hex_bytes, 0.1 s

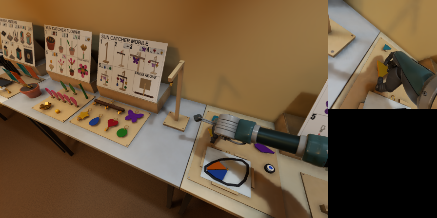R 238 553 381, -2 100 0, 44 1 90, 25, tips 16 19 107, 16 74 107, 6 44 69, -10 40 61, -21 39 55. Base. Camera 572, 0 70 71, 100 0 0

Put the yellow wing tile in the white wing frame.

7AA7927CE81A830A11E4B800800800800800800800800800800800800800800800800800800
